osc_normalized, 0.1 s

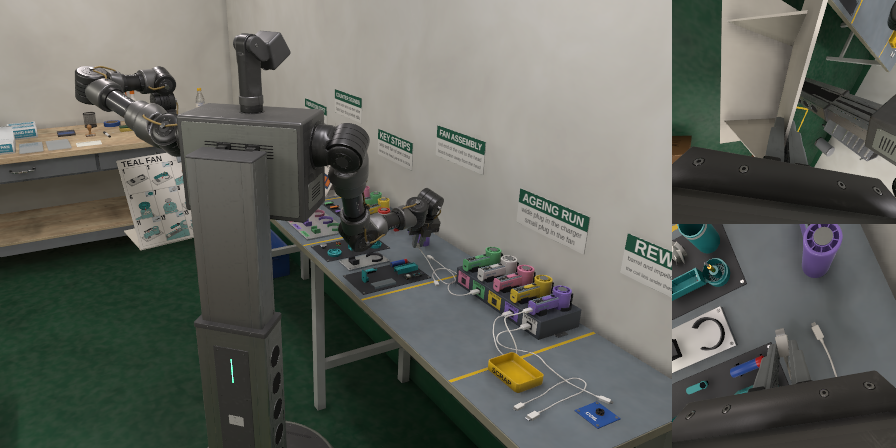R 583 -377 875, 33 22 -92, 54 -84 0, 15. L 333 416 1197, -31 -39 -87, -54 -67 50, 3. Base. Camera -1430 -697 1782, 88 28 -38, 30 -96 -1

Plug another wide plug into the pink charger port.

[-0.121, -0.053, -0.006, 0.013, 0.016, -0.207, 0.99, 0.000, 0.000, 0.000, 0.000, 0.000, 0.000, 0.99, 0.000, 0.000, 0.000]
